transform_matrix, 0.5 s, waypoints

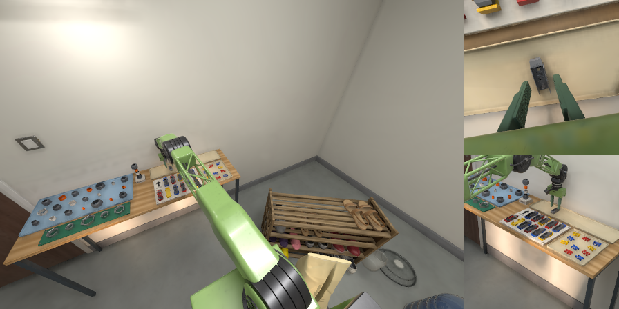R 1159 185 35, 0 0 -100, -8 100 0, 42. Base. Camera 18 156 930, 71 -36 -61, -45 -89 0
matrix: -0.997 -0.076 -0.001 1.159 -0.076 0.997 0.003 0.185 0.001 0.003 -1.000 0.035; gripper: 0.042
base: 0.000 0.000 0.000

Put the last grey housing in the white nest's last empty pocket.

matrix: -0.998 -0.070 0.002 1.158 -0.070 0.998 0.003 0.182 -0.002 0.003 -1.000 0.012
